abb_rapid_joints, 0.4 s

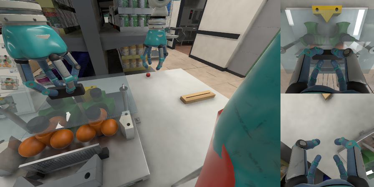R joints 57 85 -67 118 88 -76 -21, 376 -384 974, -2 1 -100, 38 92 0, 53, tips 0 -33 123, 33 0 123, 0 33 123, -33 0 123. L joints 82 8 -68 77 -102 93 8, 413 -64 994, 0 0 -100, 27 -96 0, 32, tips 0 22 123, 23 0 123, 0 -23 123, -23 0 123. Torso joints 518. Base. Head -45 38. Camera 137 -61 1125, 56 -56 -62, -71 -71 0
T_ROB_R: MoveAbsJ [57.1,85.0,-67.1,117.8,88.1,-76.0,-21.5], vmax, fine, tool0;
T_ROB_R: g_MoveTo 53.1;
T_ROB_R: Set_thumb [0.0,-33.4,122.5];
T_ROB_R: Set_index [33.5,0.0,123.1];
T_ROB_R: Set_middle [0.0,33.2,122.8];
T_ROB_R: Set_ring [-33.4,0.0,123.0];
T_ROB_L: MoveAbsJ [82.0,8.5,-68.2,76.7,-101.6,93.3,7.9], vmax, fine, tool0;
T_ROB_L: g_MoveTo 31.6;
T_ROB_L: Set_thumb [0.0,22.4,123.1];
T_ROB_L: Set_index [22.5,0.0,122.6];
T_ROB_L: Set_middle [0.0,-22.6,122.8];
T_ROB_L: Set_ring [-22.7,0.0,122.5];
Set_torso [518.4];
Set_base [0.0,0.0,0.0];
Set_head [-45.1,37.9];

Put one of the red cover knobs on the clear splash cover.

T_ROB_R: MoveAbsJ [54.2,76.8,-69.0,93.3,87.2,-72.1,-46.4], vmax, fine, tool0;
T_ROB_R: g_MoveTo 44.1;
T_ROB_R: Set_thumb [0.0,-30.8,123.5];
T_ROB_R: Set_index [30.6,0.0,123.8];
T_ROB_R: Set_middle [0.0,30.5,123.4];
T_ROB_R: Set_ring [-30.5,0.0,123.6];
T_ROB_L: MoveAbsJ [81.9,15.2,-65.2,86.9,-99.1,97.2,12.1], vmax, fine, tool0;
T_ROB_L: g_MoveTo 36.5;
T_ROB_L: Set_thumb [0.0,25.5,123.0];
T_ROB_L: Set_index [25.7,0.0,122.6];
T_ROB_L: Set_middle [0.0,-26.1,122.9];
T_ROB_L: Set_ring [-25.9,0.0,122.5];
